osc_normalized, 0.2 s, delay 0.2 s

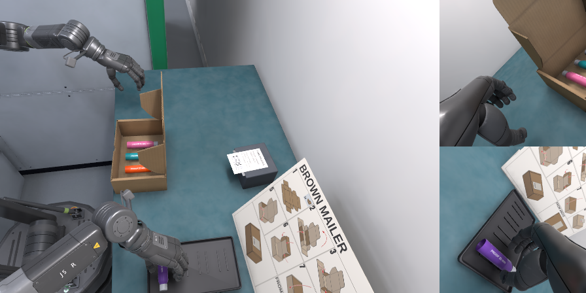R 522 -350 908, -12 -30 -95, 99 -6 -11, 39, tips 15 20 125, 21 74 126, 4 75 126, -12 76 121, -27 79 110. L 468 243 989, 24 -8 -97, -92 30 -25, 52, tips 15 -13 124, 21 -80 125, 3 -81 125, -12 -81 122, -27 -83 109. Base. Camera 549 -560 1671, 20 58 -79, 97 -21 9

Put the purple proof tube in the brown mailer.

[-0.004, 0.001, -0.008, 0.000, 0.000, 0.000, 0.61, -0.002, -0.033, -0.001, 0.000, 0.018, 0.005, 0.000, 0.001, 0.005, 0.000, -0.005, 0.000, 0.000, -0.013, 0.000, -0.003, 0.001, 0.001, 0.000, 0.000, 0.000, -0.09, 0.000, 0.000, 0.000, 0.000, 0.000, 0.000, 0.000, 0.000, 0.000, 0.000, 0.000, 0.000, 0.000, 0.000, 0.000, 0.000, 0.000, 0.000]
